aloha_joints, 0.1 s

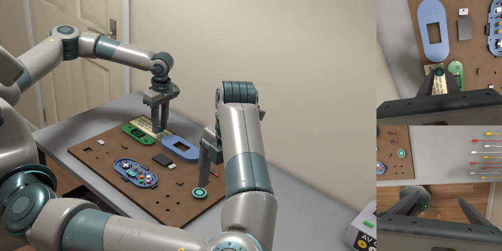R joints 123 66 -91 119 -63 108 -123, 443 -367 278, 0 0 -100, 0 -100 0, 128. L joints 98 38 -102 89 -84 83 -29, 671 238 55, 1 0 -100, -98 -19 -1, 33. Torso joints 593. Base. Camera -91 -901 945, 52 66 -54, 81 -58 6
[1.709, 0.656, -1.772, 1.553, -1.467, 1.452, -0.500, 0.26, 2.145, 1.145, -1.590, 2.073, -1.106, 1.886, -2.140, 1.00, 0.593, 0.000, 0.000, 0.000]

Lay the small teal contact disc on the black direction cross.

[1.724, 0.686, -1.770, 1.763, -1.480, 1.446, -0.321, 0.24, 2.145, 1.145, -1.590, 2.074, -1.106, 1.886, -2.140, 1.00, 0.593, 0.000, 0.000, 0.000]
